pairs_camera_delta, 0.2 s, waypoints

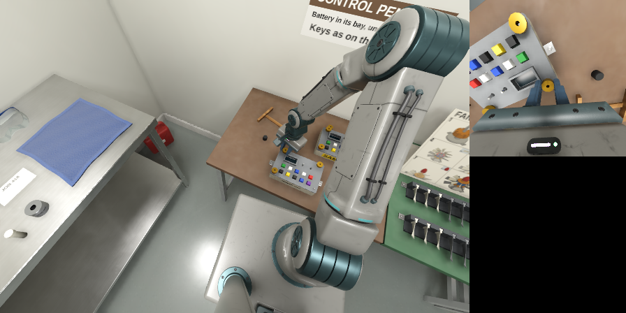R 223 -30 835, 0 47 88, -67 -66 35, 23. Base. Camera 785, 0 -47 -88

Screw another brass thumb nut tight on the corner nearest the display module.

position x=+3 y=+1 z=+0 rotation rx=-0.5 ry=+13.0 rz=+24.2 grip=-10 | base forward=+0 left=+0 turn_left=+0.0
